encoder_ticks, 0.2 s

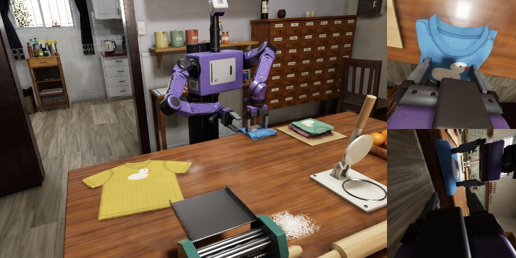R joints 53 45 69 133 -82 123 153, 406 -114 18, 98 -3 -20, 20 -3 98, 66. L joints 111 -14 45 65 -24 -71 67, 518 -83 23, 0 0 -100, -17 -99 0, 94. Torso joints 642. Base. Camera 1482 -1022 531, -81 47 -35, 52 85 -5
2646,2555,2828,3566,1116,3442,3791,66,3314,1893,2563,2782,1772,1241,2806,94,642,0,0,2048

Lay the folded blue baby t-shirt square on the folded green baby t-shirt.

2666,2555,2831,3541,1158,3405,3826,61,3311,1893,2563,2781,1773,1241,2805,94,642,0,0,2048
